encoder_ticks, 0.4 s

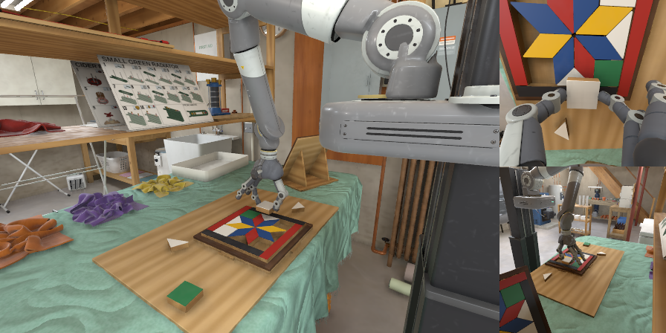R joints -2 61 -29 121 85 30 -106, 434 -184 881, 4 -1 -100, 99 -11 4, 56, tips 0 -41 176, 30 113 166, 0 38 178, -30 113 166. Torso joints 969. Base. Camera 37 599 1259, 50 -83 -26, -86 -51 -2
2026,2743,1713,3427,3017,2385,837,56,0,-41,176,30,113,166,0,38,178,-30,113,166,969,0,0,2048

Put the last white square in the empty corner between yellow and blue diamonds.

1992,2749,1709,3562,3252,2433,560,41,0,-39,176,30,113,166,0,35,178,-30,113,166,969,0,0,2048
